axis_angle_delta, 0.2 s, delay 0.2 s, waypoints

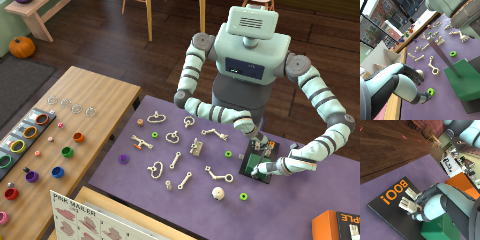R 441 178 55, 0 0 -100, 1 100 0, 17, tips 7 24 105, 18 52 107, 3 54 107. L 617 220 151, 0 0 -100, -33 94 0, 29, tips 13 -19 105, 18 -60 105, 3 -60 106. Base. Camera 1064 135 1098, -49 -28 -82, -41 91 -7

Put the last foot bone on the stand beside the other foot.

right position: -0.1 0.0 -0.1; rotation: -0.09 0.18 -0.98 7.0; gripper: 0.2; thumb: 0.0 0.8 -0.2; index: -0.1 -0.2 -0.2; middle: 0.0 -0.3 -0.1
left position: 0.0 0.0 0.0; gripper: 2.9; index: 0.0 0.0 0.0; middle: 0.0 0.0 0.0
